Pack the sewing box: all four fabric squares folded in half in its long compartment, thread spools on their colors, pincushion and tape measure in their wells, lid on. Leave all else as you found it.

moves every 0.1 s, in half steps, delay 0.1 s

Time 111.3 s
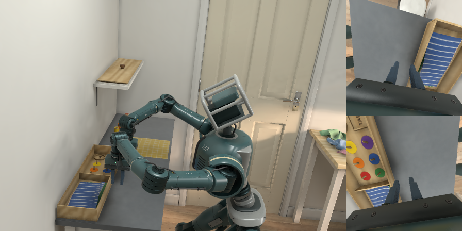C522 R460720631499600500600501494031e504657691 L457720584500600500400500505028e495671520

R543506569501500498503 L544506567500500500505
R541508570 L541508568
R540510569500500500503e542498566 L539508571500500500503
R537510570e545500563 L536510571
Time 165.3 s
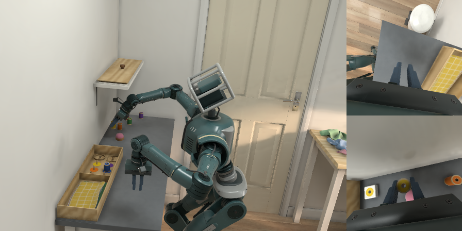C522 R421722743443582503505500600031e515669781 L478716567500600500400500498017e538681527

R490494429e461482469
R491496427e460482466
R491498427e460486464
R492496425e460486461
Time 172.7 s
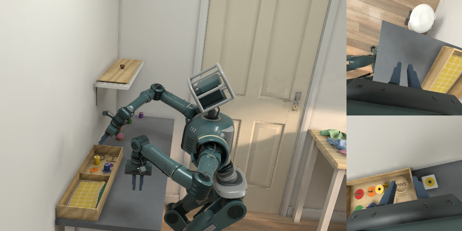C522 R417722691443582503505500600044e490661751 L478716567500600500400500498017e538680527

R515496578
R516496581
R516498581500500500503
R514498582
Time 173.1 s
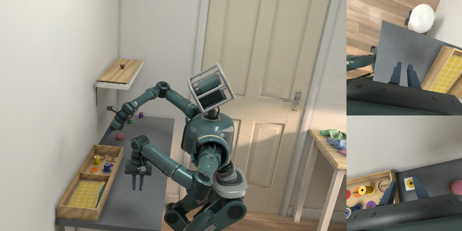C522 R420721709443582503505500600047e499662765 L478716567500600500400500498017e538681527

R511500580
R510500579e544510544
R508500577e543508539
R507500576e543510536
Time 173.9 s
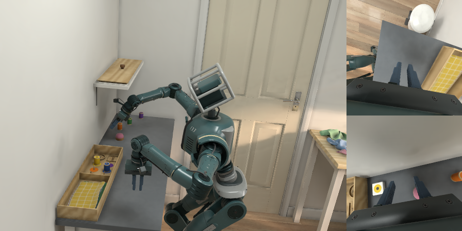C522 R423721743443582503506500600050e518669783 L478716567500600500400500498017e538681527

R505506578
R505506578
R505508578501500498503
R507510576
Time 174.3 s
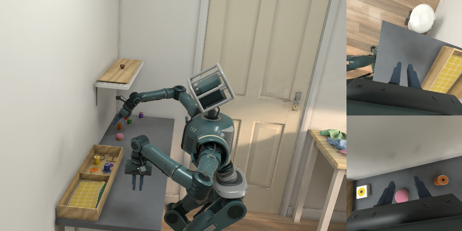C522 R424722760443582503505500600053e525674787 L478716567500600500400500498017e538681527

R507510576500500500500e529510512
R506510573e525506510
R505510565
R506516558
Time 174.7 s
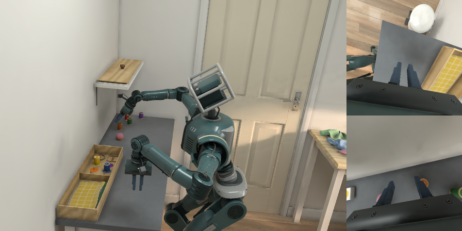C522 R425725776443582503505500600053e530676790 L478716567500600500400500498017e538681527

R506518548
R506516538
R505512526
R502508520
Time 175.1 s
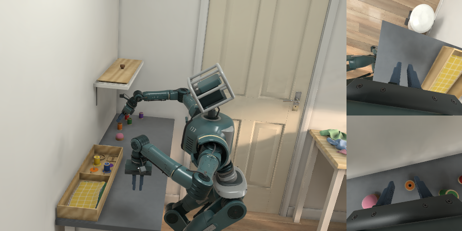C522 R426728785443582503505500600053e533678791 L478716567500600500400500498017e538681527

R501506511
hold
hold
hold
R500504500
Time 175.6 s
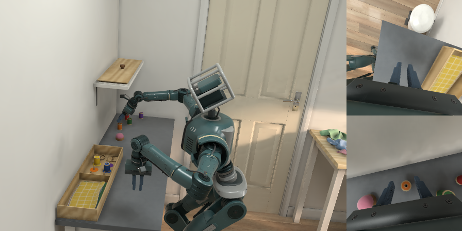C522 R427729786443582503506500600053e533678791 L478716567500600500400500498017e538681527

R499510502
R499520502
R500528500
R500530500
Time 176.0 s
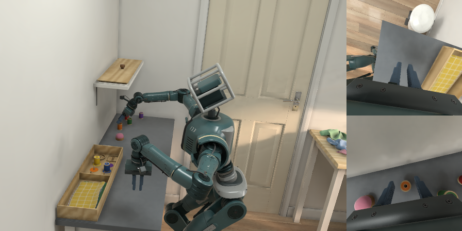C522 R426733786443582503506500600053e532679791 L478716567500600500400500498017e538681527

R500530500
R500530500
R500528500
R500522500
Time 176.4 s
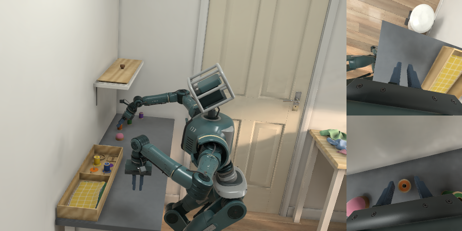C522 R426739786443582503506500600053e531680791 L478716567500600500400500498017e538681527

R501516498
hold
R500500500
hold
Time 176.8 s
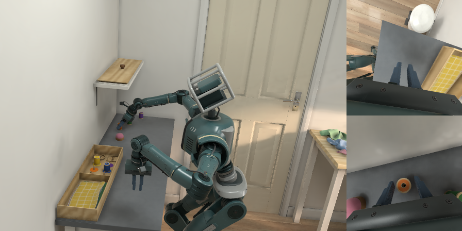C522 R426742786443582503505500600053e531681791 L478716567500600500400500498017e538681527

hold
R500500500500500500460
R500500500500500500460
R500500500500500500460
R500500500500500500460
R500500500500500500466
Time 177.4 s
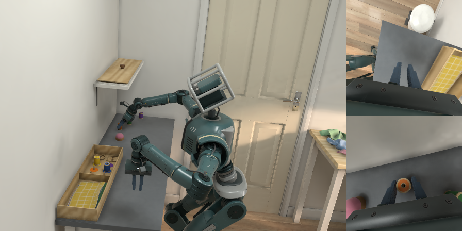C522 R426741786443582503506500600031e531681790 L478716567500600500400500498017e538681527

hold
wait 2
R500496500
R500490500
R500480500
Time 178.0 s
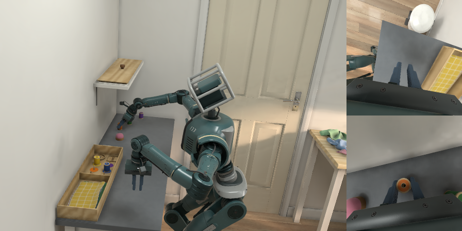C522 R426741786443582503506500600031e531680791 L478716567500600500400500498017e538681527

R500474500
R500466500
R500458497
R498452483
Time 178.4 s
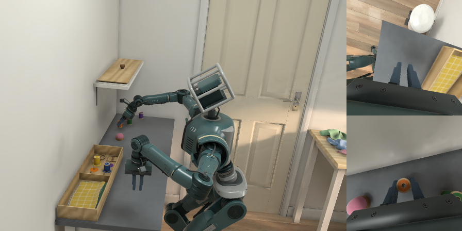C522 R426734786443582503506500600031e532680791 L478716567500600500400500498017e538681527

R497452465
R492456445e489478494
R490470434
R491480427
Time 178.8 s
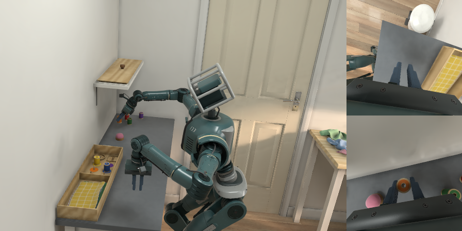C522 R426725777443582503506500600031e530676790 L478716567500600500400500498017e538681527

R491490427
R491494427
R491496427
R491496424
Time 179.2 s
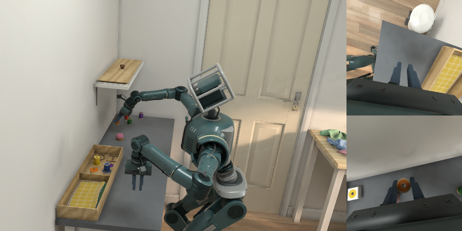C522 R424722761443582503506500600031e524673787 L478716567500600500400500498017e538681527

R490496421e463478479
R490496421e461474475
R490494421
R490496419
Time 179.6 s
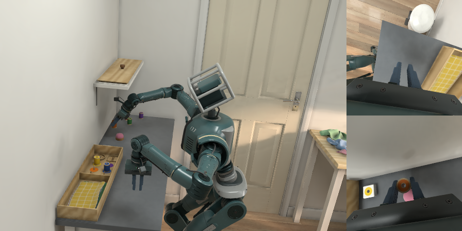C522 R422722744443582503506500600031e516668781 L478716567500600500400500498017e538681527

R490496416
R491496414
R490496416e453478456
R490498416
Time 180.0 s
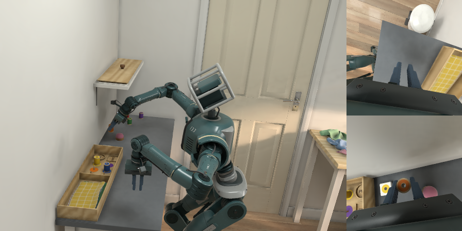C522 R420721726443582503506500600031e505664773 L478716567500600500400500498017e538681527

R490498416
R491498414
R491498414
R491498414e460486438
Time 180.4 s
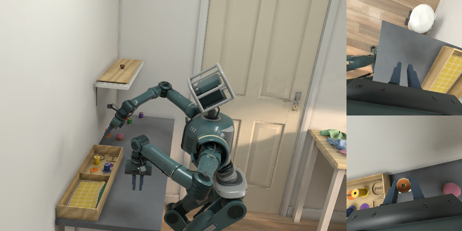C522 R418720707443582503506500600031e496662761 L478716567500600500400500498017e538681527

R488498415e462486435
R489498413
R491500414
R490500419
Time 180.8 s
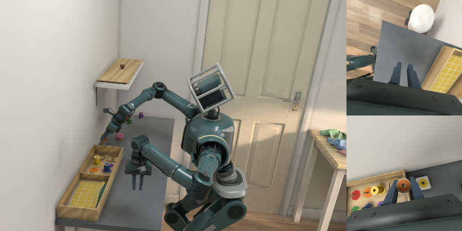C522 R417720688443582503506500600031e488660746 L478716567500600500400500498017e538680527

R490498419
R492498420
R492500420
R491502417
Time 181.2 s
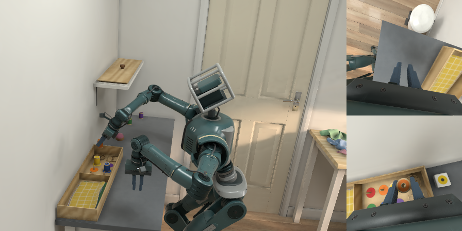C522 R415720670443582503506500600031e482661730 L478716567500600500400500498017e538681527

R491508417e487508422
R490518421e490512421
R492524433
R494528455
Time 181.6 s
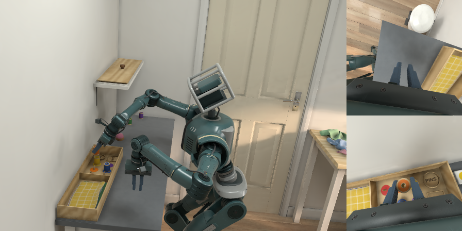C522 R413723653443582504506500600031e480664714 L478716567500600500400500498017e538680527

R497528478
R499528492
R500528497
R500522500
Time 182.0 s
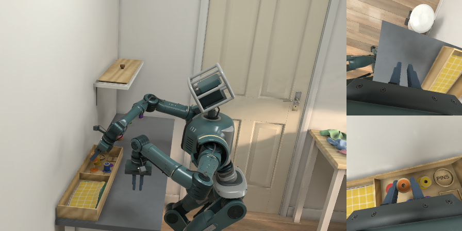C522 R412729648443582503506500600031e480668710 L478716567500600500400500498017e538680527

R500512500
R500506500
R500502500
hold
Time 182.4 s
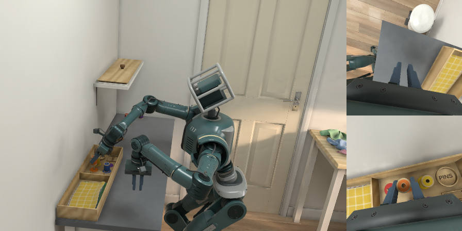C522 R412732648443582503505500600031e479669710 L478716567500600500400500498017e538681527

hold
R500500500
R500502500
R500506500
R500510500
R499512502
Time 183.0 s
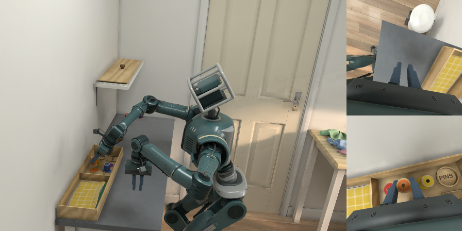C522 R412732648443582503505500600031e479670710 L478716567500600500400500498017e538681527

R499512502
R500512500
R500514500
R500514500
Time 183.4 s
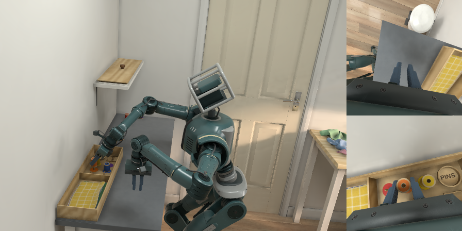C522 R412735648443582503505500600031e479671710 L478716567500600500400500498017e538681527

R500512500
R500512500
R500512500
R500512500
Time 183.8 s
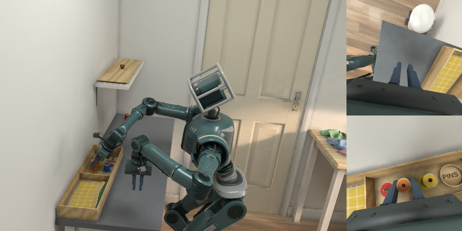C522 R412738648443582503505500600031e479673710 L478716567500600500400500498017e538681527

R500510500
R500508500
hold
hold
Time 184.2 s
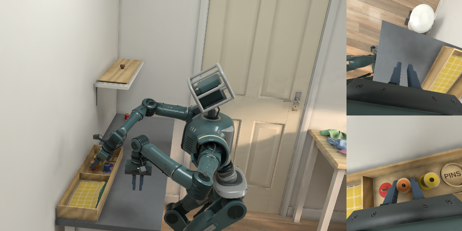C522 R412740648443582503505500600031e479673709 L478716567500600500400500498017e538681527

R500500500
hold
hold
R500500500500500500512
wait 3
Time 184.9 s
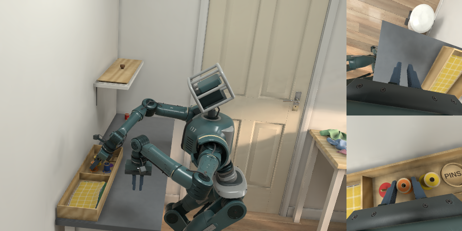C522 R412740648443582503505500600043e479674709 L478716567500600500400500498017e538681527

hold
hold
R500496500
R500490500
R500480500
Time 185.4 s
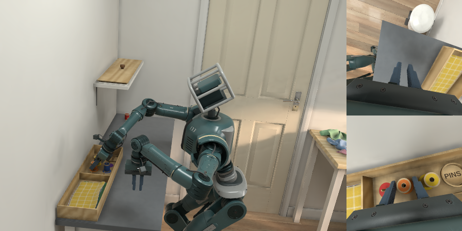C522 R412739648443582503505500600043e479673709 L478716567500600500400500498017e538681527

R500472500
R500464500
R502458504
R504452521
